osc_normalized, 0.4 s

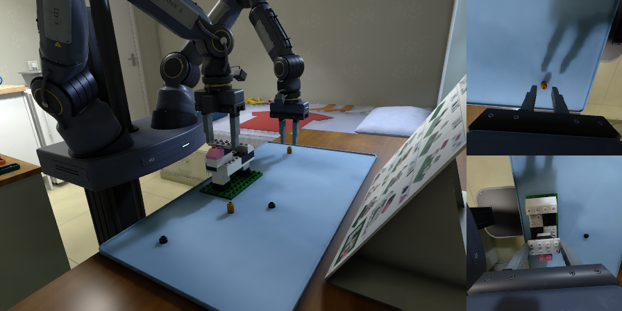R 386 -30 133, 0 0 -100, 100 1 0, 63. L 429 270 51, 0 0 -100, -100 0 0, 29. Base. Camera 801 -587 346, -53 77 -34, 83 55 -7

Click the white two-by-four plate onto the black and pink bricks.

[0.003, 0.001, 0.049, 0.000, 0.000, 0.000, -0.41, 0.002, 0.000, -0.001, 0.000, 0.000, 0.000, 0.46, 0.000, 0.000, 0.000]
